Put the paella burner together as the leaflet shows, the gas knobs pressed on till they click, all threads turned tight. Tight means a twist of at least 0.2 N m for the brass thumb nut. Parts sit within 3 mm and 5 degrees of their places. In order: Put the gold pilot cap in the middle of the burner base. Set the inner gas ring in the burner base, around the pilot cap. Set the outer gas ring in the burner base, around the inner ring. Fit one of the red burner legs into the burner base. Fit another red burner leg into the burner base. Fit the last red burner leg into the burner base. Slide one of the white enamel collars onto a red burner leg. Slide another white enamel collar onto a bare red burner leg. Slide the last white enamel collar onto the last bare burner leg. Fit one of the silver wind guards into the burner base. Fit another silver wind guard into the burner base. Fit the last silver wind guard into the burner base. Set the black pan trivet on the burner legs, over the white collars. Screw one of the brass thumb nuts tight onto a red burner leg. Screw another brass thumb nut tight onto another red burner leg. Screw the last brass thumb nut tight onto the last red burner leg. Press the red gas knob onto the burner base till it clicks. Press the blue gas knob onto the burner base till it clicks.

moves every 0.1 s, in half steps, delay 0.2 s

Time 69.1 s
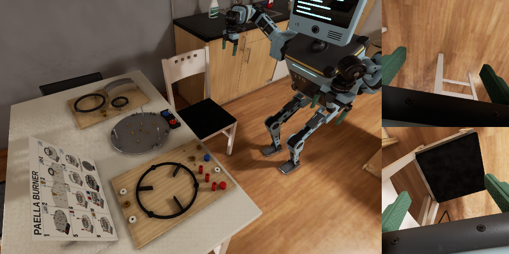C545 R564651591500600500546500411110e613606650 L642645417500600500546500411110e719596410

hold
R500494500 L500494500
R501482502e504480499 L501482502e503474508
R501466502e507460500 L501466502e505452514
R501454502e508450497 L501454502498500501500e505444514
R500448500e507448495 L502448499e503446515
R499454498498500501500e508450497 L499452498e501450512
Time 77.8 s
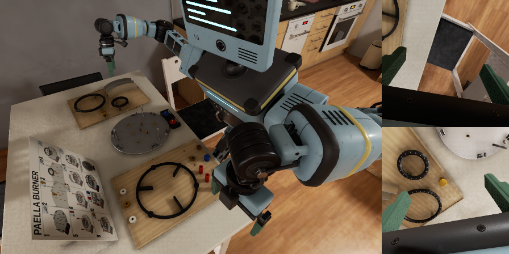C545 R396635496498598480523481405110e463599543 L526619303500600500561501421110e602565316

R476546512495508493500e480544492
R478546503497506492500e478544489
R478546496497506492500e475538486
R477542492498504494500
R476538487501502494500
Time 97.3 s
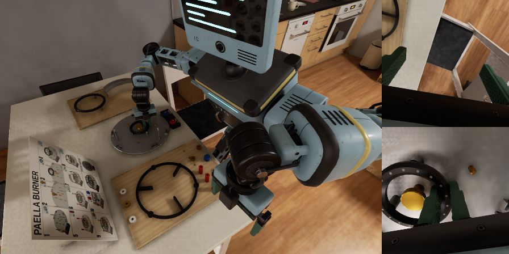C545 R439697456499600500594501535015e447625530 L525619303500600500561500421110e602566316

hold
hold
R500500500500500500510
R500500500500500500508
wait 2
R500492500
R500472500
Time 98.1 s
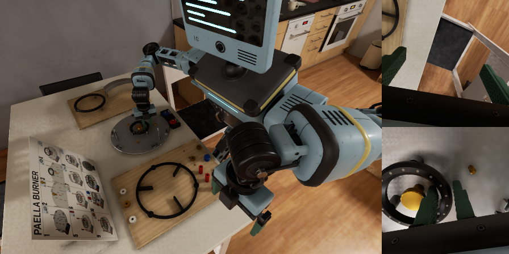C545 R438697456499600500594501535023e447625530 L525619303500600500561500421110e602566316

R487458506500504500500
R459456521500512500500
R430464536500520500503
R411482550499526498500
R398494556499530498500
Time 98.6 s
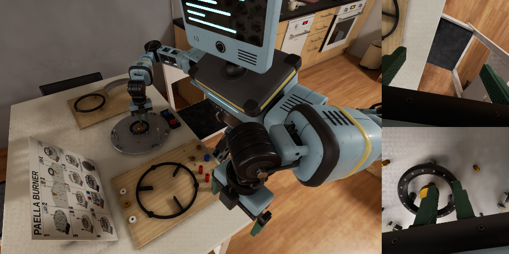C545 R432688459499600500596501529023e449623533 L526619303500600500561501421110e602566316

R395498559500530500500
R395498559501530502503
R395500559500530500500
R395498556500530500500
R395498556501530502500
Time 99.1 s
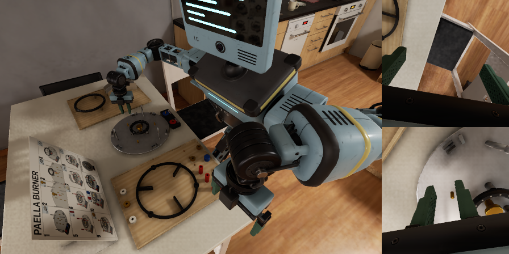C545 R404686476500600500600500501029e451622536 L526619303500600500561500421110e602566316

R395500556501532502503
R395500556501532502500e466502458
R400500555501528502500
R408496547501524502500
R421500540502522499500
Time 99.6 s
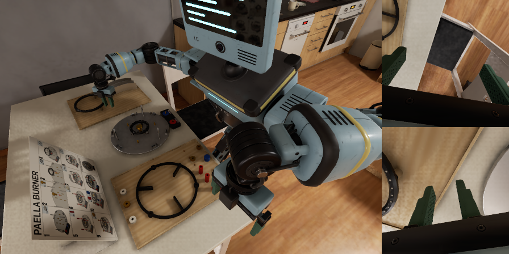C545 R376686492500600500596500472032e445623528 L525619303500600500561500421110e602566316

R438506531501518502500
R459514521501512502503
R476512512501506502500
hold
hold
